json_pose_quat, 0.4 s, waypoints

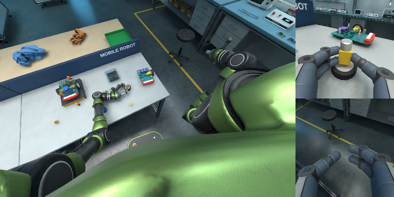R 446 -589 1191, 58 -58 -57, -71 -71 0, 14, tips 0 -16 146, 12 15 147, -12 14 147. L 592 9 903, 50 -86 -13, -87 -50 0, 17, tips 0 18 144, 12 -16 146, -12 -16 146. Base. Camera 92 -22 1633, 41 -14 -90, -33 -94 0
{"right": {"position": [0.446, -0.589, 1.191], "rotation": [0.175, 0.819, -0.340, 0.428], "gripper": 0.014, "thumb": [0.000, -0.016, 0.146], "index": [0.012, 0.015, 0.147], "middle": [-0.012, 0.014, 0.147]}, "left": {"position": [0.592, 0.009, 0.903], "rotation": [0.329, 0.652, -0.376, 0.571], "gripper": 0.017, "thumb": [0.000, 0.018, 0.144], "index": [0.012, -0.016, 0.146], "middle": [-0.012, -0.016, 0.146]}, "base": [0.000, 0.000, 0.000]}

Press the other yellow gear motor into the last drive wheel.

{"right": {"rotation": [0.176, 0.819, -0.340, 0.428], "gripper": 0.013}, "left": {"position": [0.591, 0.009, 0.891], "gripper": 0.002, "thumb": [0.000, -0.013, 0.128], "index": [0.012, 0.014, 0.130], "middle": [-0.012, 0.013, 0.131]}}
